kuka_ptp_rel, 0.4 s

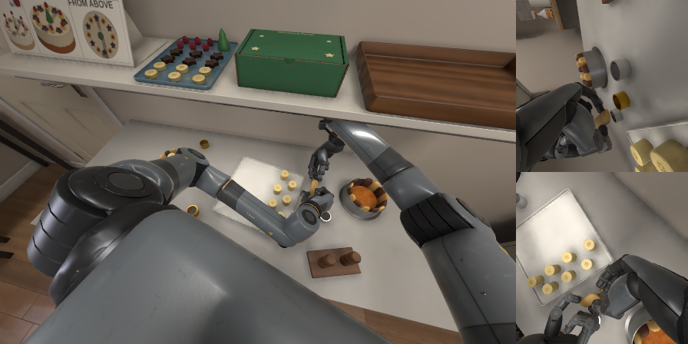R joints 65 11 -57 54 80 -99 23, 523 21 120, -80 -22 -56, 43 43 -79, 23, tips 17 27 124, 25 66 124, 6 67 124, -13 40 66. L joints 38 35 -90 111 -26 -77 26, 472 7 81, 70 48 -52, -51 86 11, 12, tips 17 -26 107, 26 -65 109, 6 -44 70, -13 -40 62. Torso joints 736. Base. Head 30 56. Camera 112 35 659, 48 28 -83, 50 -87 0

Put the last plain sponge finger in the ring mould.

R: PTP_REL {A1 -1.88, A2 3.20, A3 -3.52, A4 6.56, A5 2.10, A6 1.90, A7 2.90}
R: GRIP(20.0)
R: SET_index({index_x 0.0, index_y 1.0, index_z 0.0})
R: SET_middle({middle_x 0.0, middle_y -1.2, middle_z 0.0})
R: SET_ring({ring_x 0.1, ring_y 0.0, ring_z -1.0})
L: PTP_REL {A1 0.00, A2 -0.06, A3 -0.01, A4 -0.10, A5 0.01, A6 0.03, A7 0.01}
L: GRIP(10.9)
